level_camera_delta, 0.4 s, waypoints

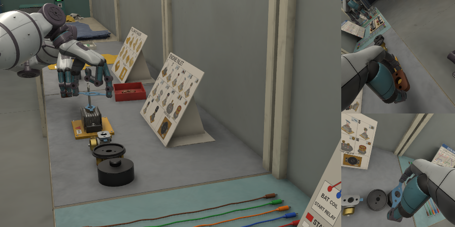R -258 374 1375, 0 100 0, 97 0 -24, 63, tips 21 1 153, 21 113 155, 9 56 78. L -454 492 1834, 1 100 -1, -23 1 97, 61, tips 21 -16 153, 34 -97 155, 9 -97 154. Base. Camera 628, -1 31 95, 100 3 0

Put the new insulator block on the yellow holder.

R500500500501500500484t500508501i500491501m500500500 L568399436499496501486t501485498i499508499m500507498 B500500500
